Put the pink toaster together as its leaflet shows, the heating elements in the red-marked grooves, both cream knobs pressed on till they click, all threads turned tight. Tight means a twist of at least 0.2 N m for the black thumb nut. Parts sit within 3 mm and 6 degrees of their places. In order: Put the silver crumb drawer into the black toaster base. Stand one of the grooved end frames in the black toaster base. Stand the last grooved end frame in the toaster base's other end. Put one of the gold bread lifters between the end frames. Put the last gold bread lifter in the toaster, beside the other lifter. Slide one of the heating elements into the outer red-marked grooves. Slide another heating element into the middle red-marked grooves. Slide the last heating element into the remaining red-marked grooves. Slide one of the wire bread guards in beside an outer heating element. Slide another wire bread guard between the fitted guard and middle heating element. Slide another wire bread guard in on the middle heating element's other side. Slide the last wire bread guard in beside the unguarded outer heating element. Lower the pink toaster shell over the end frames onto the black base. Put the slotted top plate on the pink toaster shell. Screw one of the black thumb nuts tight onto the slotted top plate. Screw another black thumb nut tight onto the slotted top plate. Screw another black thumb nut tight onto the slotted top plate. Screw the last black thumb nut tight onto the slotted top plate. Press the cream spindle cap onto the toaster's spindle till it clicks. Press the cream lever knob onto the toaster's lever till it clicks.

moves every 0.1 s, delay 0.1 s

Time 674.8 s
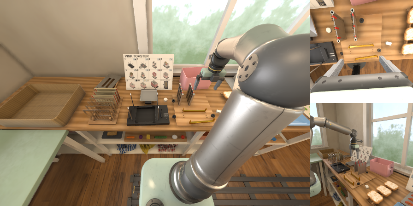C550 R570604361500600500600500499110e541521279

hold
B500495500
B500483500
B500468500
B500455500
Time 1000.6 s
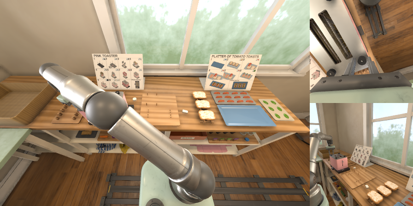C550 R391619341500600501466501406034e464554287

R500493499
R501487500
R504479504500499501500
R509474509499498502512
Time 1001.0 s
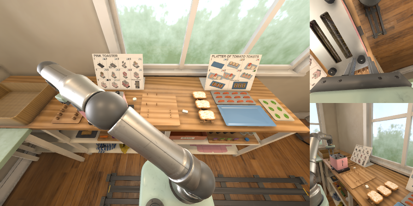C550 R391615341500600501466501406034e465553287

R519477517499495505500
R529484526499493507500
R537488532499491509500
R540491536499490510500
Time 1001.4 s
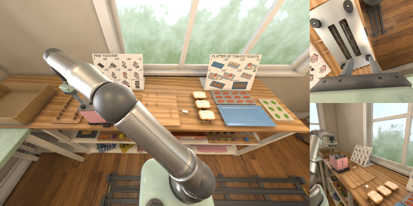C550 R401606350492600499475497403046e476544291

R543493538500490511500
R542496538500490511500
R542501538500490511500
R542506537500491511500
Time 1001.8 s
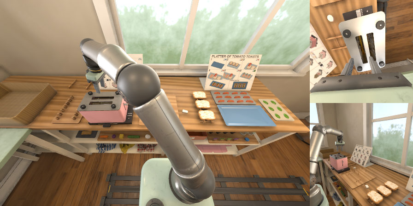C550 R420604366476597497491494401046e490538297

R542511537501491510500
R540517536502491510500
R537526534502492510500
R535532531502493509500
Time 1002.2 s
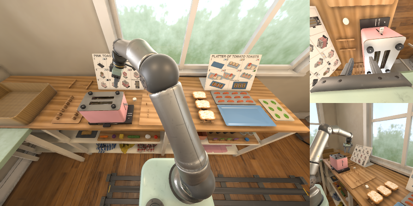C550 R438610382461592494505496400046e501539307

R529540526502494507500
R523546520501495506500
R515550513501496504500
R510549508501498502500
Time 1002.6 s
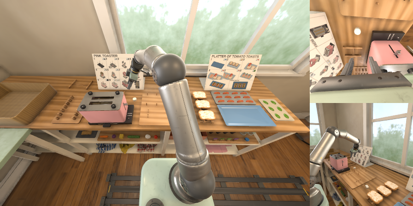C550 R450628392453588492514499401046e506546318

R504541503
R501532501
R500522500
R500514500
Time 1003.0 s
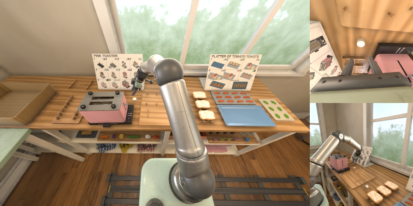C550 R452645393452587492516500401046e506551323

hold
hold
hold
R500500500
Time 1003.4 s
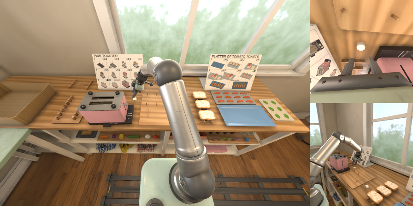C550 R452648393452587492515500401046e506552323

R500502500500500501500
R500507500
R500515500
R499524500
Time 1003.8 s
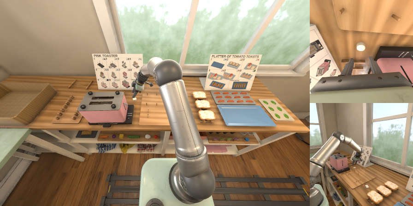C550 R452650393451587493515500401046e506553324

R500529499
R500523500
R500515500
R500508500
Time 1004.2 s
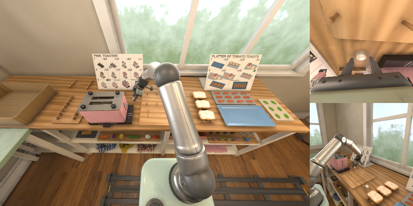C550 R452660393451587492515500401046e506558328

R500504499
hold
hold
R500500500500500501460
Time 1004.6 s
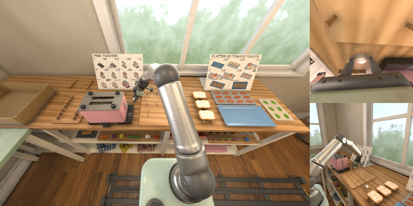C550 R452662393451587493515500401046e506558328

R500501500500500501460
R500501500500500500469
hold
hold
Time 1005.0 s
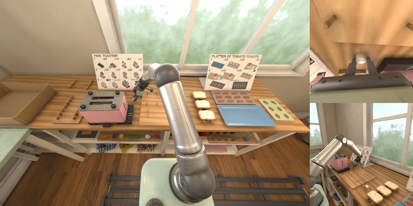C550 R452662393450587493515500401030e506558328

hold
R500494500
R500486499
R503474495500502500500
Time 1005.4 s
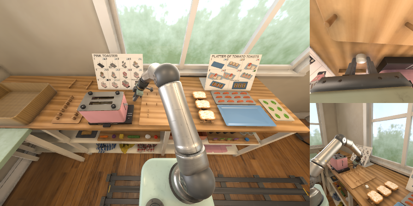C550 R452659393450587493515500401030e506557327

R506466489500503499500
R513468476500506499500
R519477463500510499500
R521485453500513499500
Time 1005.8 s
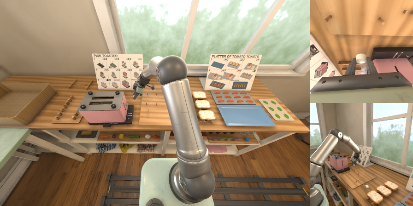C550 R457646383451587498505501400030e510542315

R518490446499515499500
R509492443499516500500
R501492443500515500500
R493494447500513500500
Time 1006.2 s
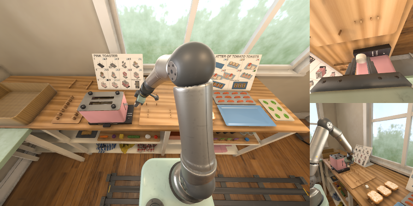C550 R461642358451587510482501402030e515527294

R488495454500511500500
R488499464499509501500
R491504473499507501500
R494512486500504500500
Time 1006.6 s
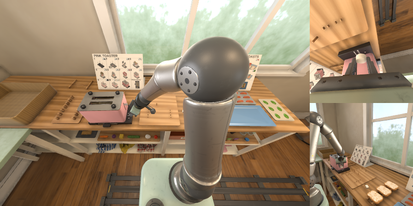C550 R456642342453587516468500405030e516523282

R495519496
R495518500
R495512501
R497505501
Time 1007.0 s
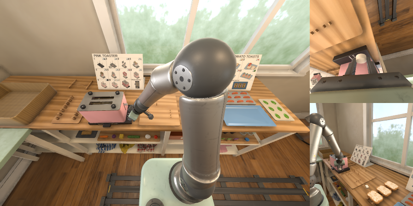C550 R454649341453587517466500406030e514525288

hold
hold
hold
R495501502
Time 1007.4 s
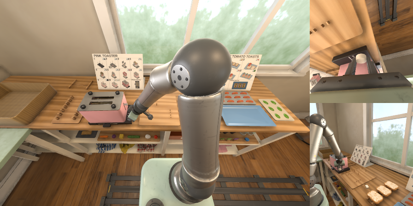C550 R454649341453587517466500406030e514525288

R491501504
R488502505
R488503504500500501500
R492505503
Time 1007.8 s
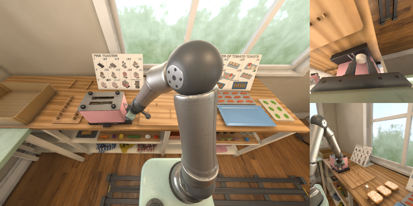C550 R449650343453586517467500406030e512527291

R497506502
R499507501
R500507500
R500507500
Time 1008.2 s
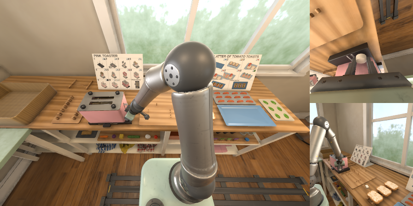C550 R448653343452586517467500406030e512528294

R500508500
R500504500
hold
hold
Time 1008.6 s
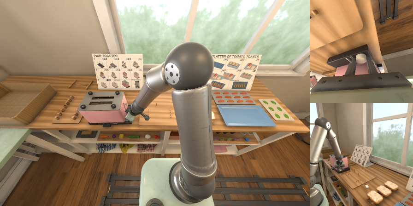C550 R448654343452586517467500406030e512529296

R500504501
R500505501
R500508501
R500510501
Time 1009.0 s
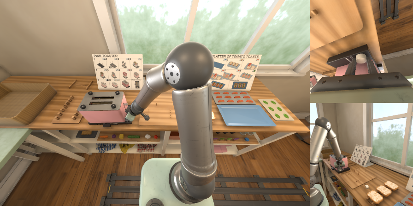C550 R448654343452586517467500406030e512530297

R500511501
R500510501
R500507501
R500503501
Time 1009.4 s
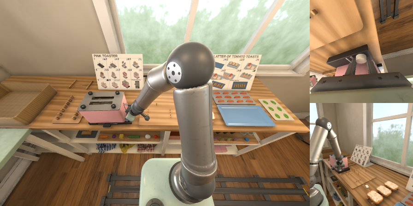C550 R448654343451586517467500406030e513530297

R500501501
R500499501
hold
hold
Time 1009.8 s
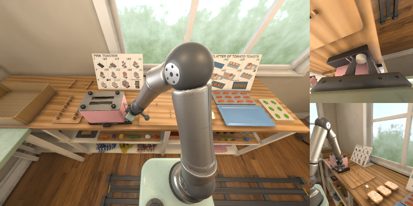C550 R448654343452586517467500406030e512529296

R500498501
hold
hold
R500499501
R500500501500500500511
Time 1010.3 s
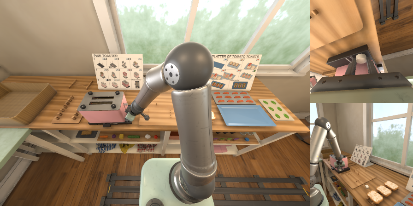C550 R448654343452586517467500406030e512529296

R500501501
hold
hold
R501499499
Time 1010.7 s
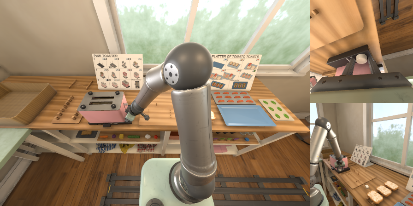C550 R448655343452586517467500406041e512529296

R504495498
R509489497
R512481496
R514476495
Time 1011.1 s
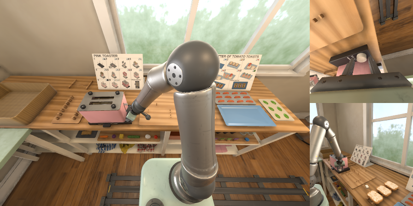C550 R452650342452586517467500406041e514526290

R515480498501498498500
R517487502502494497513
R528495506504489494500
R541501509506484491500
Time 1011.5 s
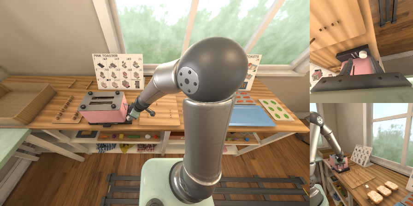C550 R461643342455588516476505403054e517523283

R551504511507479489500
R558506513508475488500
R562506513507473488500
R563506513506473488500
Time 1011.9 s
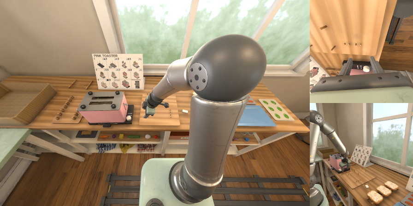C550 R485645347466593512514517402054e522522283

R562506513506473488500
R562506513505473488500
R562506514504473488500
R562506514503472488500
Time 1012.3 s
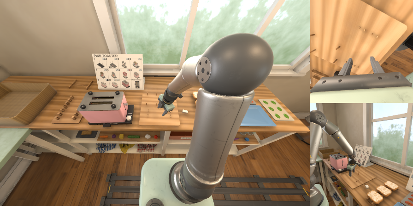C550 R513648353479598507555518418054e528523287

R561505513501472489500
R559505512500473490500
R554504512500476491500
R546504510500479492500
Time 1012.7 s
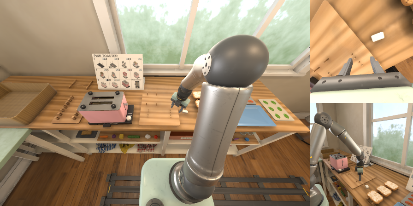C550 R539650358492600502585508448054e533526294

R537503508499483494500
R529502507499487495500
R519502504500491497500
R511501502500495498500
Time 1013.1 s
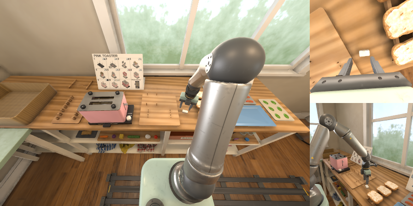C550 R552651360499600500594501467054e537528298

R505500501
hold
R500500500500500500500
hold
R500501500
R500506500
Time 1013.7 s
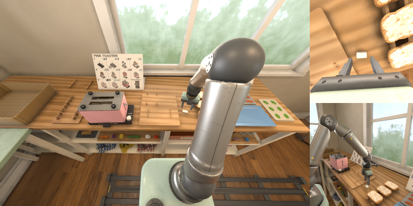C550 R554651360500600500595500469054e537529299

R500513499
R500521499500501500500
R500524499
R500520500
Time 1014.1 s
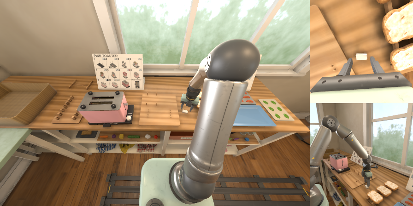C550 R554658360500600500595500468054e538532304

R500513500
R500507500
R500503501
R500501500
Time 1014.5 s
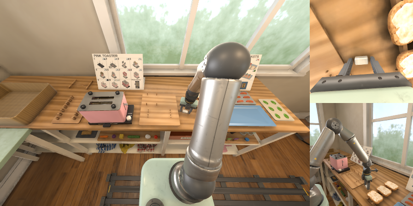C550 R554663360500600500595500468054e538533306

R500501500
hold
hold
R500500500500501500460
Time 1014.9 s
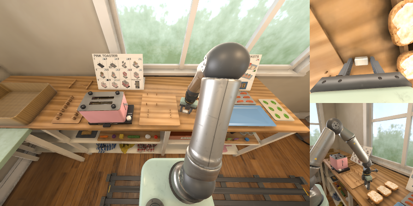C550 R554663360500600500595500468054e538533307

R500500500500501500460
R500500500500500500460
R500500500500500500490
R500500500500500500490
R500500500500500500490
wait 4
R500494500
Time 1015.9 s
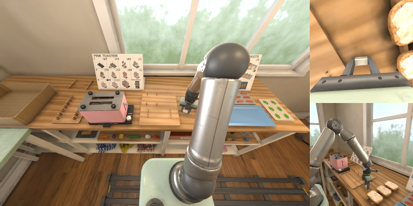C550 R554663360500600500594500467039e538533307

R498486500500499500500
R492478499500495500500
R483475499500490499500
R468476498500483500500
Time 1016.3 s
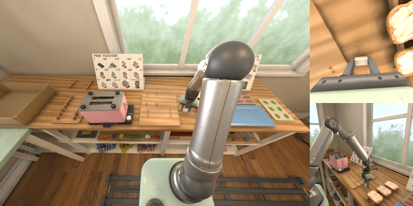C550 R551656360500600500596500472039e536529300

R455479497500477500500
R449480496500473500500
R445480496500470500500
R443479496499469500500
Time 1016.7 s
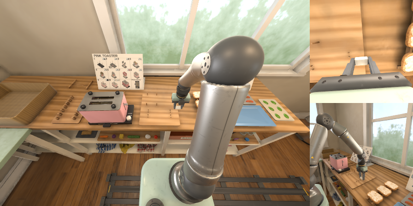C550 R531647359500600501600500509039e530525292

R443479496499469500500
R443479496500469500500
R443478496500470501500
R443478497500470501500
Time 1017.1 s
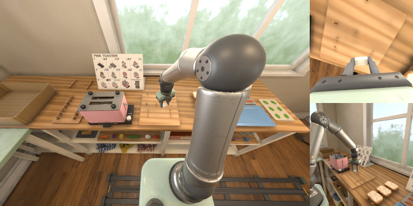C550 R506637358501600500584499554039e525524288

R443479497500469500500
R443480496500469500500
R444479496500470500500
R446479496500471501500
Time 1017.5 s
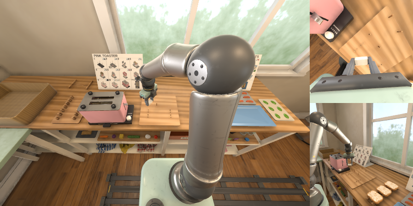C550 R481628356501600500551499586039e520525289

R449481497500473501500
R456484497500477500500
R463487498500480500500
R471493498500484500500
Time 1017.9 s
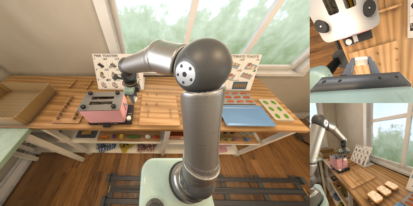C550 R460620355500600500514500599039e515527293

R479500499500489500500
R486510499500494500500
R491517500
R491515500500500501500
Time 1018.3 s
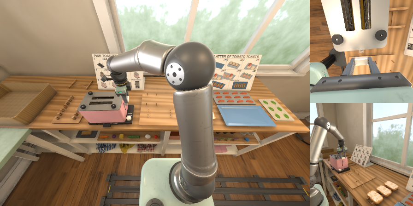C550 R451621355501600500499500600039e511530297

R492509499
R495503500
R499501500
hold
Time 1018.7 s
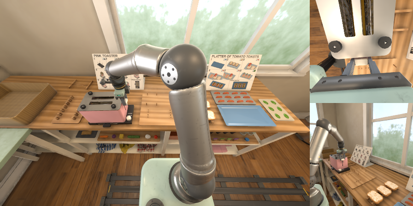C550 R448625355500600500499500600039e510531298

hold
R500503501
R499506502500500499500
R499507501
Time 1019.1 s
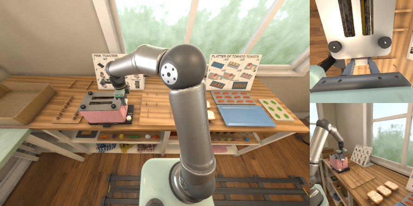C550 R448626355500600500499500600039e509531299

R500507500
R501508500
R500509500
R500507500
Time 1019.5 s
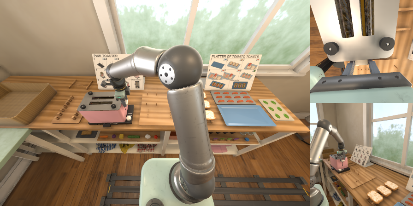C550 R448629355501600500499500600039e509532300

R500505500
R500504500
hold
hold
hold
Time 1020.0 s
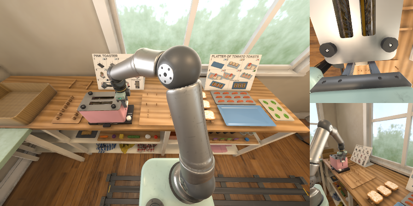C550 R448631355500600500499500600039e508533300

R500505500
R500507500
R500510500
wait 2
R499505500
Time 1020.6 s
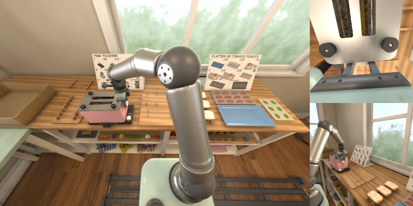C550 R448631355500600500499500600039e508533301

R499502500
R499499500500500500500
R499497500
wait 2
R499498500
R499499500500500500511
hold
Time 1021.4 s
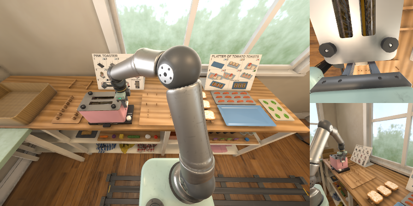C550 R448631355500600500499500600040e508533301

R500500500
hold
R501500500
R501495500
R502487500
